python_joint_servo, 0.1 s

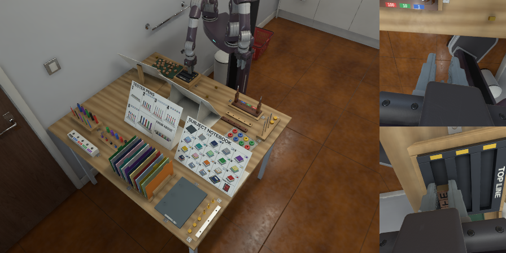R joints -45 45 26 79 1 29 -73, 371 122 85, 0 1 -100, 89 46 0, 19. L joints 72 -1 17 130 -1 34 -50, 138 431 269, -1 0 -100, 35 -94 -1, 23. Torso joints 794. Base. Camera 1013 1646 1420, -24 -59 -77, -91 41 -3
right.servo_j([-0.781, 0.786, 0.458, 1.386, 0.012, 0.506, -1.279])
right.gripper.move(0.019)
left.servo_j([1.250, -0.022, 0.300, 2.274, -0.022, 0.590, -0.879])
left.gripper.move(0.023)
torso.move(0.794)
base.move(0.000, 0.000, 0.000)

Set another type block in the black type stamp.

right.servo_j([-0.782, 0.785, 0.458, 1.387, 0.011, 0.507, -1.277])
right.gripper.move(0.034)
